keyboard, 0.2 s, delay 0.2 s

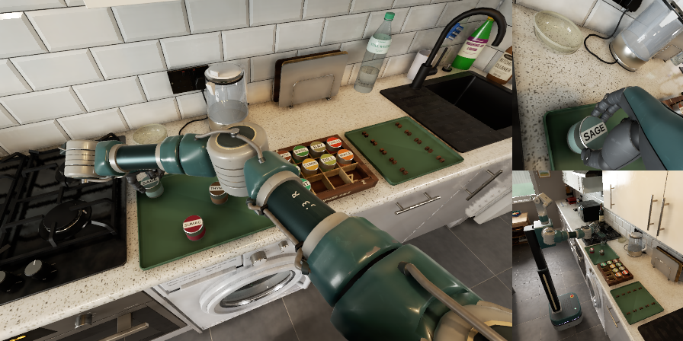R -306 534 427, 0 100 0, 40 0 91, 45, tips 15 16 124, 24 76 126, 6 76 126, -10 40 60, -21 40 54. Base. Head -20 49. Camera 1508, 0 75 66, 100 0 0

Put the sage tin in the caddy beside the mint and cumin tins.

> d16 r21 x15 little 0 1 -1
